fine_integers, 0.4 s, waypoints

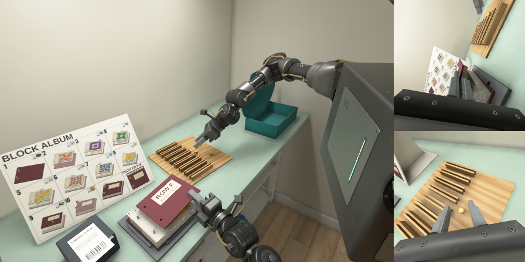R 594 -347 67, 68 16 -71, 20 -98 -2, 40. L 502 -20 81, 84 -53 1, -5 -10 -99, 3. Base. Camera 299 459 620, 30 -82 -50, -95 -32 -5
59449,-34664,6669,-28078,-2731,-11466,3983,50184,-2002,8119,-9881,15789,-16936,347,0,0,0

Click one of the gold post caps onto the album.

59278,-35166,6948,-26504,-6759,-10758,3983,49855,-2682,8132,-9869,15756,-16858,0,6,0,3
